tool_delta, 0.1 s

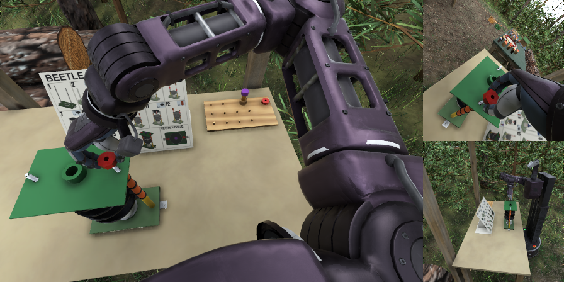R -186 309 162, 0 100 0, -99 0 -13, 23, tips 12 21 104, 20 57 105, 5 56 105, -8 36 47, -18 35 42. Base. Camera 630, 0 84 55, 100 0 0

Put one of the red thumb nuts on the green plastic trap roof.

R500500501500500484484t501520494i498490497m500492497r500500500l501499501 B500500500
